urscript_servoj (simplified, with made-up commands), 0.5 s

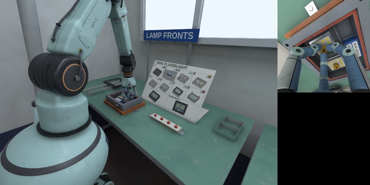R joints -29 32 119 -8 23 -87, 354 214 56, 1 1 -100, -57 82 0, 11, tips 0 -13 146, 12 7 146, -12 7 146. Torso joints 291. Base. Camera -64 -452 450, 55 73 -41, 80 -60 -1
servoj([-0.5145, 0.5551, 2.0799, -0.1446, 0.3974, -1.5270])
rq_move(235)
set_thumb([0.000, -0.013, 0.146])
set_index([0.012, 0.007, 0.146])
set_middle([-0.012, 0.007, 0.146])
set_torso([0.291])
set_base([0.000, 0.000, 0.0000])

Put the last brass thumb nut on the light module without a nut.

servoj([-0.5153, 0.5565, 2.0821, -0.1510, 0.3911, -0.4086])
rq_move(254)
set_thumb([0.000, 0.000, 0.139])
set_index([-0.008, -0.003, 0.134])
set_middle([0.009, -0.003, 0.132])
set_base([0.000, 0.000, -0.0001])
